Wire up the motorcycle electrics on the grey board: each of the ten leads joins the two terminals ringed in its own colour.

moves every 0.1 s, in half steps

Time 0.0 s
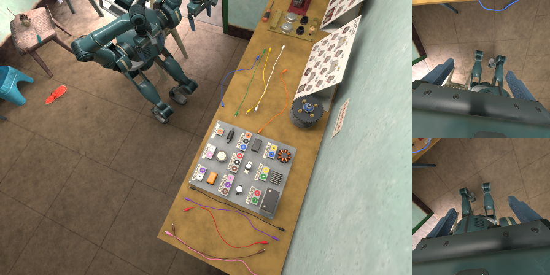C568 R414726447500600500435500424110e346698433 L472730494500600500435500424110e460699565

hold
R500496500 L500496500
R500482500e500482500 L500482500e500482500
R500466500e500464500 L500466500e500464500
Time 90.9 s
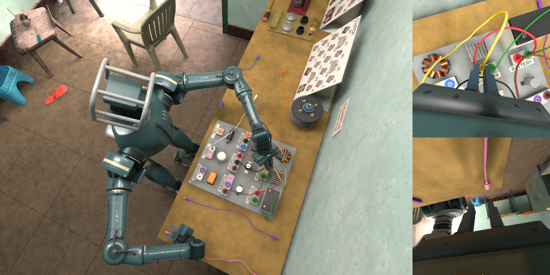C568 R430794249434567533456501410027e395737230 L549786318528587460417501444010e508733412

R479534488508500519500e524508503 L483532514486494490500e502516540
R491516494504500509500e516502501 L488512511491496494500e498502526
Le499498508
hold
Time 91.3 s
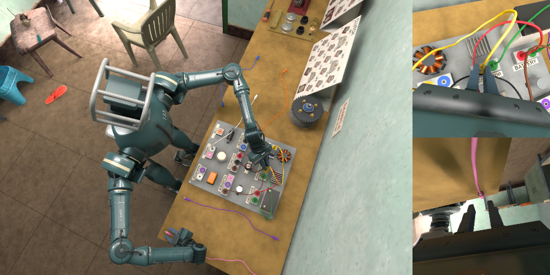C568 R426800246426557536456500410027e398738230 L546793320534582453419500441010e508735418

R500500500 L501498502
hold
hold
hold
hold
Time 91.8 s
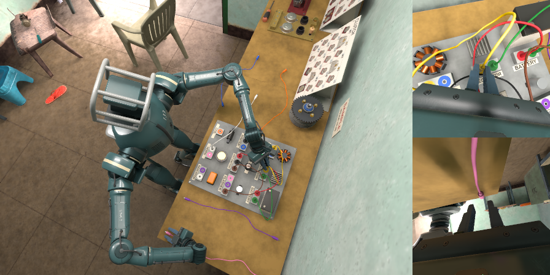C568 R426800246426558536456500410027e398738230 L546793321534582454419500441010e508735418

R498506497497502495500 L499512498
R497512492494502487500 L497522500
R498516494491502484500 L498522501
R499518498491502484500 L500518500
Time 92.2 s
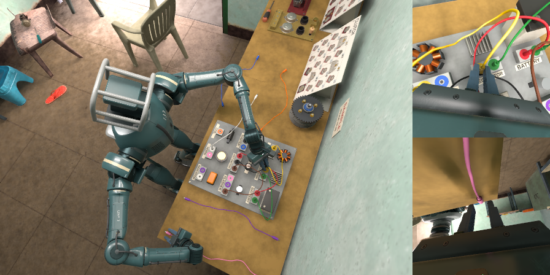C568 R425803245432565534455500411027e394738230 L546796320534582454419500441010e508736417

R500518500495500489500 L500522500
R500518500499500496473 L500530500503500500500
R502514499 L500544500505500504500
L502548499506500505500
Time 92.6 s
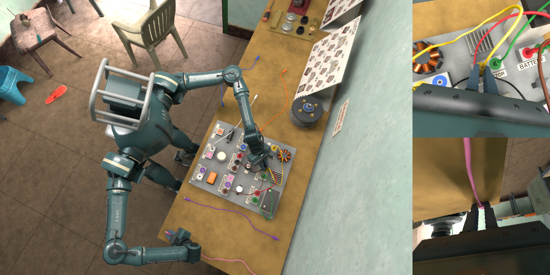C568 R425806246435568533455500411014e393739230 L546799320535582454419501441010e509738417

L500550500
R503504498 L501552502
hold
hold
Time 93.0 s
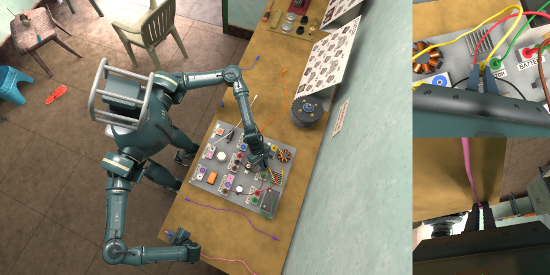C568 R425806246435568533455500411009e393739230 L546799321535581453419501441010e509738417

R507488500495496493500 L502530499505500504510
R510470503492494486500 L502514499501500502507
R513444508489492478500 L503502498500500500500
R514422512487490475500e462472502 L504498502
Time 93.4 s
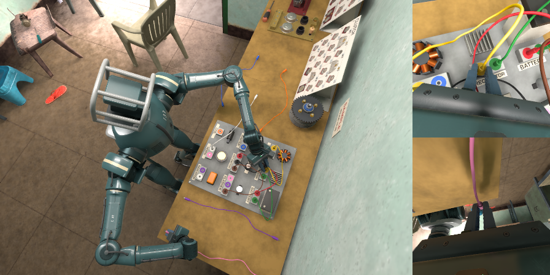C568 R427799246441576527458500409009e387737230 L546799320535581453419501441017e509739418

R524410520488488472500 L502498499
R534406527489488471500 L500496500498500501500
R545414539490488472500 L496488505497494507500
R557424550490488472500 L491478511495486513500
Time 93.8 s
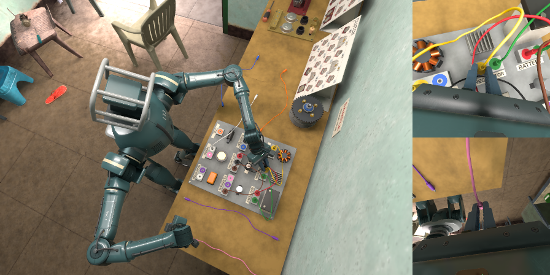C568 R435778254459590513468500405009e384731230 L546797321534581453421497438017e509738418

R569442559490488472500 L485466518489478520500
R574458563492490471500e547456511 L482456523488474525500
R580468569493488469500 L478444525490474527500
R580476569493488469500 L477436526488474525500e491470533
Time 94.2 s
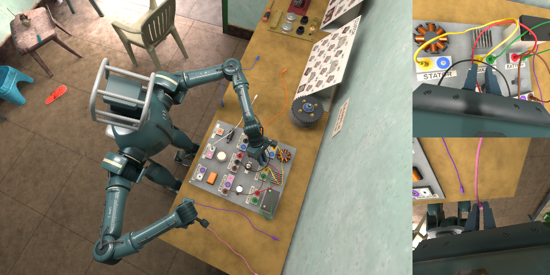C568 R452768268480598504477499403009e394722233 L542787326528583452436478426017e508735424

R581480570494488470500 L480434524488474525500
R584480571495488469500 L484432523490474527510
R585480569497490468500e557470526 L483432524490474527500
R583480569497490468500e552468529 L482436530488472525500
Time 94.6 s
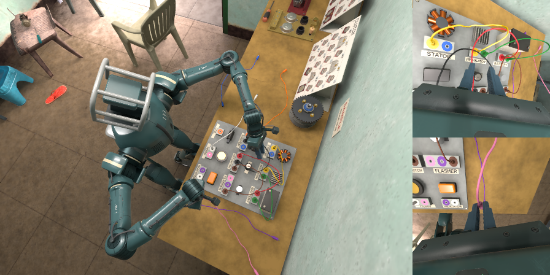C568 R470764283502600500485500401009e407715238 L538772331522584450459461418027e506729430

R583480569496488466500 L477446541488472525500
R584480571497488468500 L472460551488474525500
R587484571497488468500 L471474560488474525500
R585496569497488468500e554484538 L469484563490474527500
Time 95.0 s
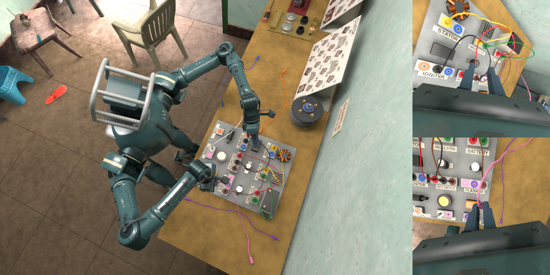C568 R485760297522597498493500400009e420710245 L533764341518583447481450416027e501728442

R579522564499488467500 L467490565488474528500
R571550555500490468500 L467494565488474525500e462506571
R551580538500490468500 L470498565488472525500e459512568
R530600518499488467500 L470498565490474527500e457518564
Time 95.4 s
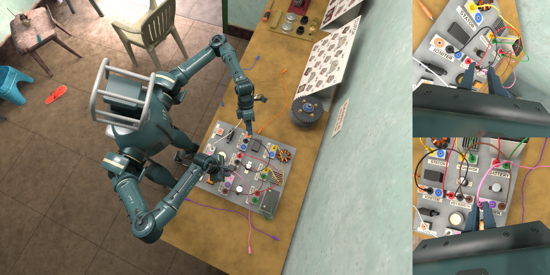C568 R500770309545590500501499400009e430712251 L526762355513581442509441420027e493730457

R513602505501488467500 L467500565490474527500
R504592499503488469500 L469500563488474525500
R499570498503490473500 L470502565488474525500
R497546500502492479500 L470506565490474527500
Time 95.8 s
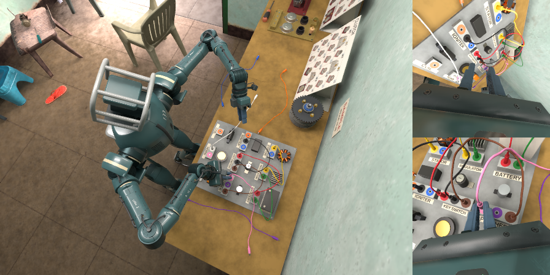C568 R502790310565576506510500400009e430725246 L518763371510577437540439431027e482736470

R499522498 L470508565490474527500
L470512565490474527500
R502502499500500500500 L470518565488474525500
L470522562488474525500
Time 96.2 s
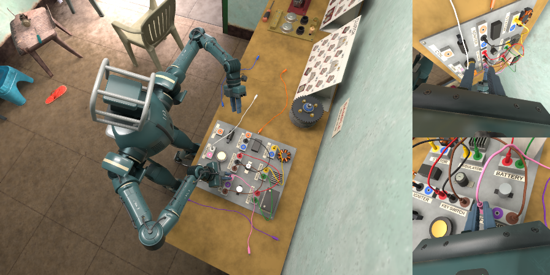C568 R502792310567574507511499401009e430728244 L512765384508573433561443445027e467742481

L472526561490474527500
L474530560490474527500
L474534557488472525500
L475540554488472525500
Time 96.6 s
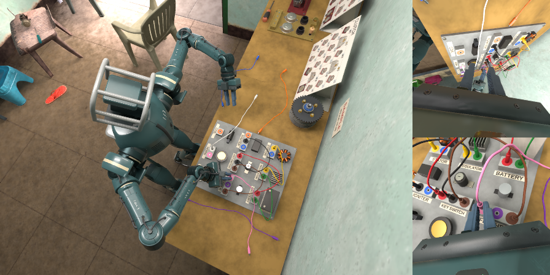C568 R502792310567574507511499401009e429728244 L505772398509568427583454468027e448747488

L478544552490474527500e425522511
L478548549490474527500e430520505
L479552547488474525500e426516503
L478556542488474525500
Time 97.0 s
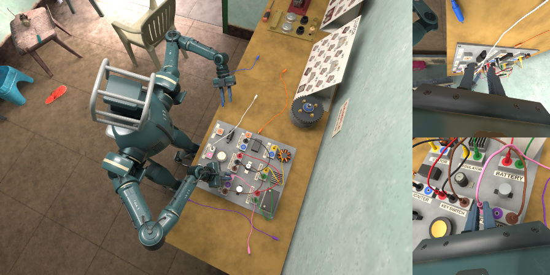C568 R502792310567574507511499401009e429728244 L500783409511563423595470489027e432751489

L482558540488474525500
L484560536490472527500
L486558529490472527500
L489552522488474525500e471504496
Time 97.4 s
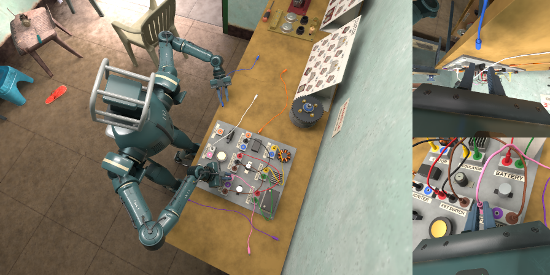C568 R502792310567574507511499401009e430728244 L497796416515559421599489511027e421751489

L494540516491478521500e485506496
L498528511494482516500e489502498
L498514504497490510500
hold
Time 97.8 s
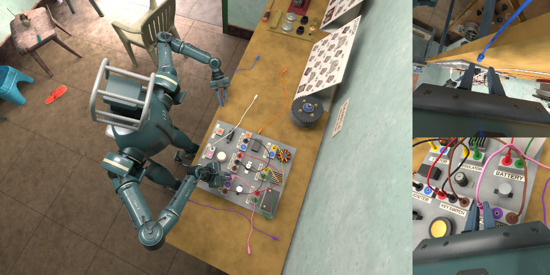C568 R502792310567574507511499401009e430728244 L496801418518557420598500522027e418752488

hold
hold
L500500500
hold
L498500501
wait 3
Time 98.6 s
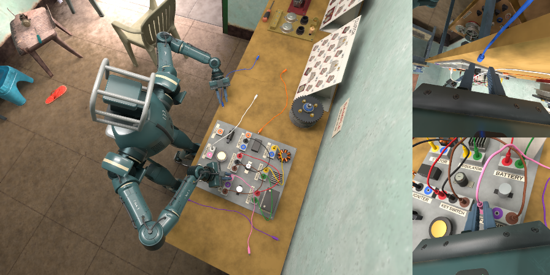C568 R502792310567574507511499401009e430728244 L496801418518557420598500522027e418752488

R500508500500500497500 L494512499500508500500
R498516501 L490524497500514500500
R500520500 L494526499
R500516500 L497520500500504500473
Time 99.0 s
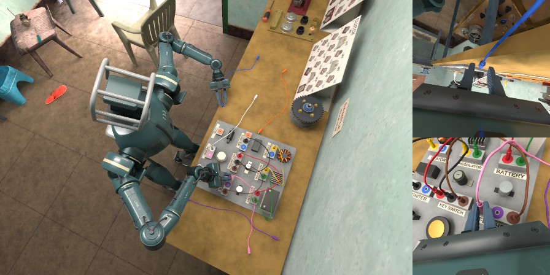C568 R502795310568573507511499401009e430731244 L494805417513557419599500516027e420752489

R499518498e504506502 L498512501
R500522500
R498532501499500506500
R497538500500500510500 L503504500
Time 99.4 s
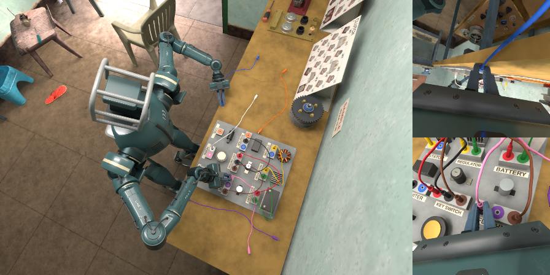C568 R502797310569572507511499401009e431732244 L494806417512557419599500515010e421753489

R497534500
hold
hold
R498522501499500506510 L502494499505506494500
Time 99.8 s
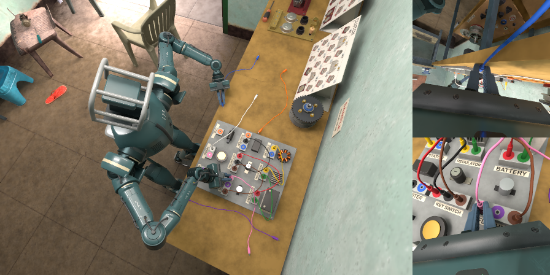C568 R502798310569572507511499401009e431733244 L494806418512557419599500515010e421753489

R500510500501500502508 L502480496511512488500
R501504502500500500500 L501462492512518482500
R504496502 L501448492514522478500e503498500
R503494500 L501438492516526477500e508498501
